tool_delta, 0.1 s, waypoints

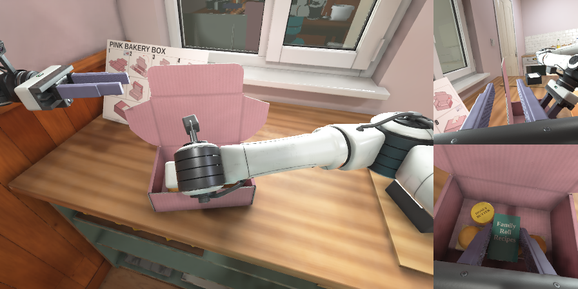R -37 401 335, -5 79 61, 100 0 9, 54. L -213 182 412, 100 0 9, 9 -2 -100, 44. Base. Camera 455, 0 66 75, 100 0 0

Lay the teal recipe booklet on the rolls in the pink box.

R500500500500500500510 L500500499500499501500 B500500500
